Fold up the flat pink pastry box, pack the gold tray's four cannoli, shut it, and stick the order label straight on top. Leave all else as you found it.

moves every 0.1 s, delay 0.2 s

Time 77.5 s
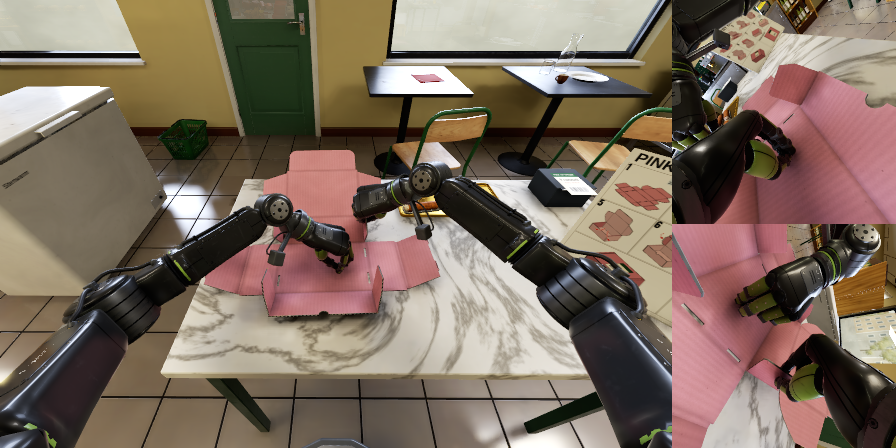C543 R524621378498585553400500495000t515540624i517552626m507544564r490541558l479540552e597588298 L504636353515598508401515505000t513458622i524453624m506449625r490458561l479460555e422595299

R501519471508500500500 Lt502490497i500501499m499507497
R500516481504500500500r499501499 Lt503479491i498507496m499512493r500500499
Lt504475489i497509495m499513492r500500498l500499498
Lr500499497
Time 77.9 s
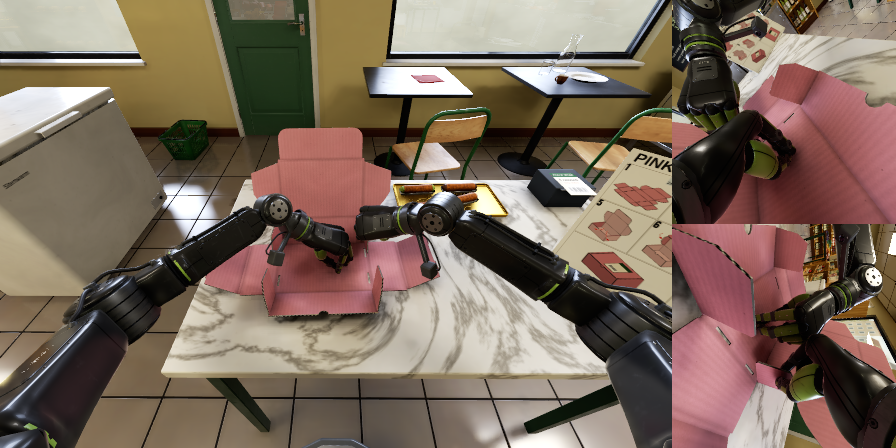C543 R524625367497576565400500495000t514540623i517552626m507545563r490542557l478541551e605593290 L504636354516598508401515505000t513456621i524453624m505450625r490458561l479460555e423595300

Li496507497l500499498
L493507497t502482491i496506497
L483491496500498502500t500492496i497500499m498505496r500501501l500500501
L472471494500496502500t499512502i499488501m499491500r500502503l500500503
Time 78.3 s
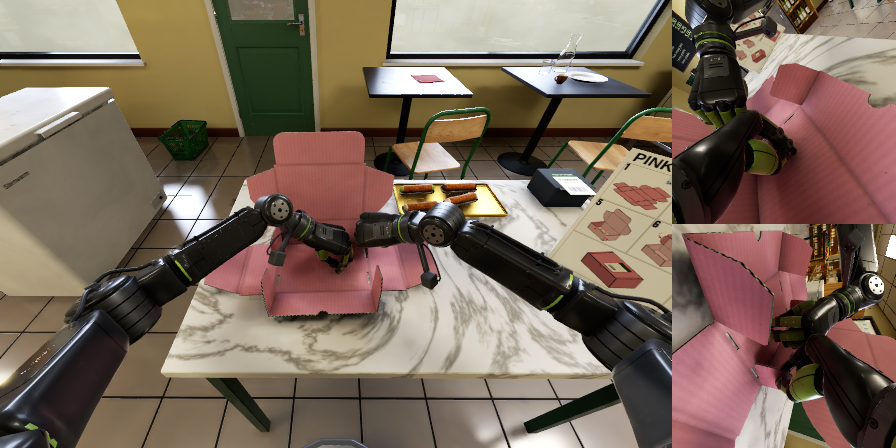C543 R524625367496576565400499495000t514540623i517552626m507545563r490542556l478541551e605593289 L504636354516598509401515505000t517451620i525454624m508451624r490457558l479459552e422595300

Rt506526488r500501500 L469455494501496500500t497528504i500479502m498479502r500503505l500501504
R500506498 L470457492500497501500t498529504i501480502m500479502r500501506
L469464488501497502500i500485501m499485502r500500505
L468471482502497503500t500507500l500500502
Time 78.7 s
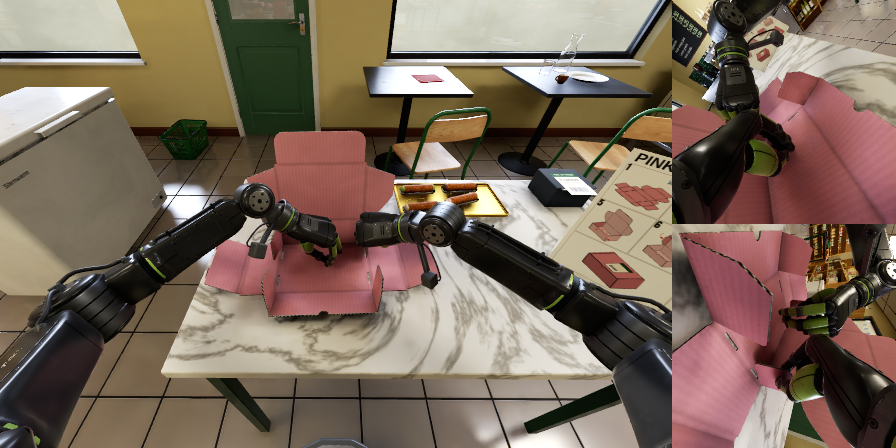C543 R524625367496576565400499495000t514540623i517552626m507545563r490542556l478541551e605593289 L494626351514599509401514501000t516457621i525443625m507443624r490460561l478459555e413591297

L465480476502498505500i499497500m500499500
L464487472503498506500i499500499e466485476
L463491469503499507500l500500501e465483472
L465493470503499507500t501500501e470485472
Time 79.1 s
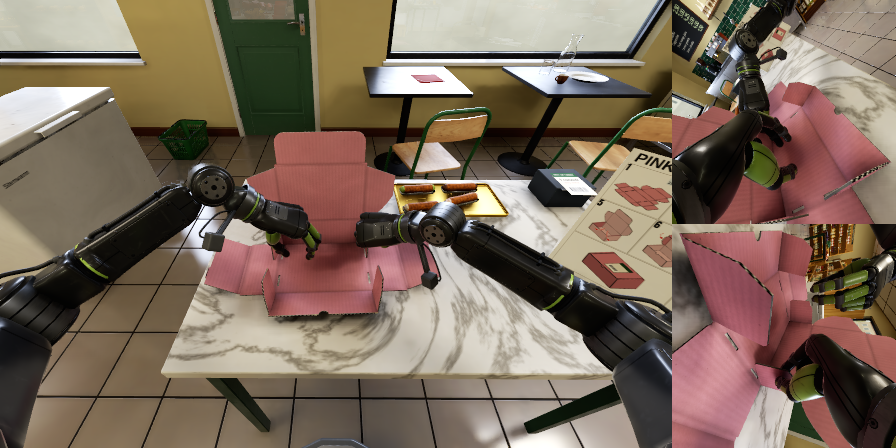C543 R524625367496576565400499495000t514540623i517552626m507545563r490543556l478541551e605593289 L478612342507599513400508497035t514478624i524428626m506429626r490460566l478460558e396583288

L479496481502500504500m500500499l501501502
hold
Ll500501501
hold
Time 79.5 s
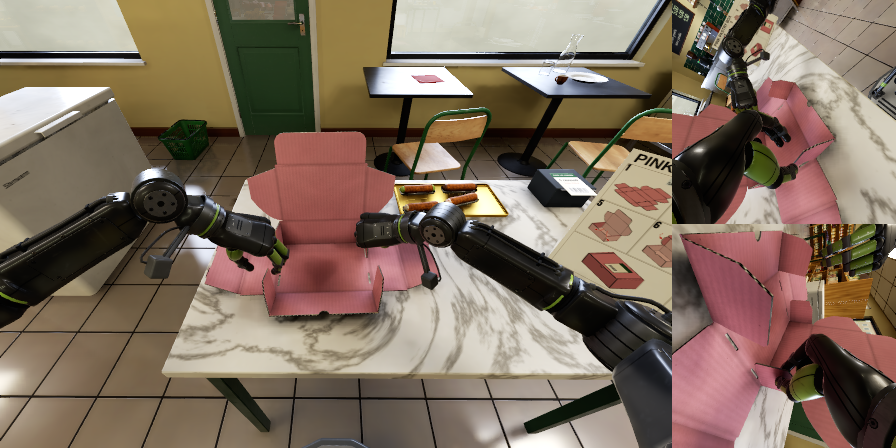C543 R524625367496576565400500495000t514540623i517552626m507545563r490543556l478541551e605593289 L466610333500598518400500496034t515478625i524429625m506429625r490460566l479460559e388579280

hold
hold
L501513499t500494500i500504501m500504501l501500500
L501526499
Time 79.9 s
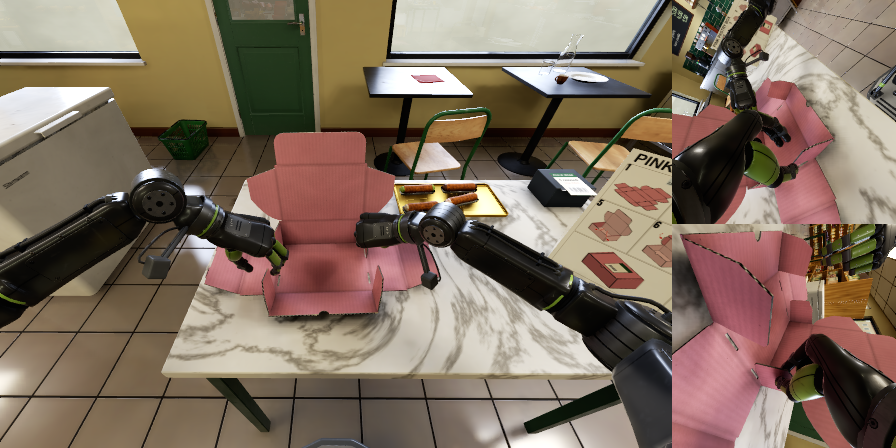C543 R524625367496576565400499495000t514540623i517552626m507545563r490543556l478541551e605593289 L466610333500598517400500496034t515478625i524429625m506429625r490460566l478461560e388579280

L501527500t500494500i500504500m500505500
L501521500t500495500i500507500m500506500
L502513499t500495500m500506500
L502505499t500495500i500506500m500506500
